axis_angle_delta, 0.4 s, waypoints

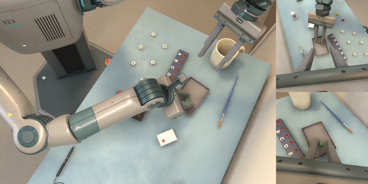R 429 435 21, -4 60 -80, 100 7 0, 30. L 366 500 181, 26 -46 -85, -87 -50 0, 56. Camera 663 190 895, -33 9 -94, 26 97 0

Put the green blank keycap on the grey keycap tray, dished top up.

right position: 0.1 -1.5 4.3; rotation: 0.50 -0.76 0.42 0.1
